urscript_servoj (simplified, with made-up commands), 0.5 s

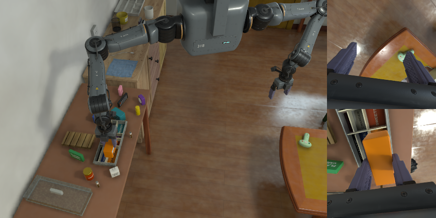R joints 79 84 -97 86 -73 0 110, 377 -597 794, 0 0 -100, 30 95 0, 42. L joints 66 97 -108 137 -56 -27 129, 187 399 746, 0 0 -100, -14 99 0, 94. Torso joints 580. Base. Camera 1256 -470 1974, -66 11 -74, 19 98 -2
right: servoj([1.3840, 1.4604, -1.6895, 1.5082, -1.2676, -0.0008, 1.9284])
right: rq_move(140)
left: servoj([1.1474, 1.6945, -1.8845, 2.3824, -0.9793, -0.4656, 2.2481])
left: rq_move(0)
set_torso([0.580])
set_base([0.000, 0.000, 0.0000])

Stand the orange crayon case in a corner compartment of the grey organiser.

right: servoj([1.4148, 1.4230, -1.8212, 1.4703, -1.1624, 0.0125, 1.9433])
right: rq_move(151)
left: servoj([1.1471, 1.6940, -1.8851, 2.3818, -0.9783, -0.4659, 2.2477])
set_base([0.000, 0.000, -0.0001])
